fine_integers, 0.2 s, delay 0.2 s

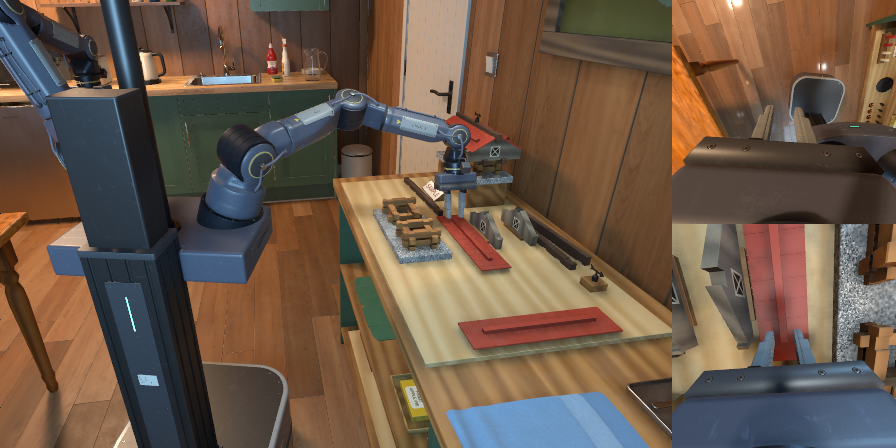R 276 -741 50, -22 -5 -97, -25 97 0, 28. L 316 326 283, 0 0 -100, 0 -100 0, 29. Base. Camera -945 -525 610, 89 10 -44, 10 -99 -1
27596,-74138,4955,3705,-28890,380,2771,31620,32594,28313,-31408,35,-16,2903,0,0,0

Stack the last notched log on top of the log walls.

27462,-74224,3794,3777,-28886,400,2771,31621,32606,28326,-31398,35,-23,2903,0,2,1
